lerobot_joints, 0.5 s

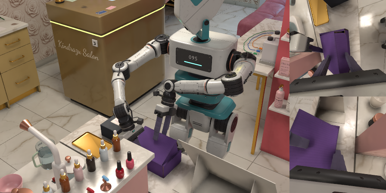R joints 80 17 -90 57 -76 64 -51, 596 -26 66, 4 44 -90, 100 -8 0, 0. L joints 100 13 -107 106 -109 74 4, 469 -6 125, 40 -3 -92, -91 7 -40, 62. Torso joints 375. Base. Camera 1632 739 1233, -69 -49 -53, -56 83 -4
{"right_j1.pos": 79.6, "right_j2.pos": 17.4, "right_j3.pos": -90.5, "right_j4.pos": 57.1, "right_j5.pos": -76.4, "right_j6.pos": 64.0, "right_j7.pos": -51.3, "right_grip.pos": 0, "left_j1.pos": 99.6, "left_j2.pos": 12.7, "left_j3.pos": -106.7, "left_j4.pos": 106.3, "left_j5.pos": -109.5, "left_j6.pos": 73.8, "left_j7.pos": 4.2, "left_grip.pos": 48, "t1.pos": 375.4, "forward.pos": 0.0, "left.pos": 0.0, "turn_left.pos": 0.0}

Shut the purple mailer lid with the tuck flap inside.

{"right_j1.pos": 79.6, "right_j2.pos": 17.3, "right_j3.pos": -90.5, "right_j4.pos": 57.0, "right_j5.pos": -76.4, "right_j6.pos": 64.0, "right_j7.pos": -51.4, "right_grip.pos": 0, "left_j1.pos": 99.8, "left_j2.pos": 12.9, "left_j3.pos": -106.4, "left_j4.pos": 106.3, "left_j5.pos": -109.2, "left_j6.pos": 73.9, "left_j7.pos": 4.0, "left_grip.pos": 48, "t1.pos": 375.5, "forward.pos": 0.0, "left.pos": 0.0, "turn_left.pos": 0.0}
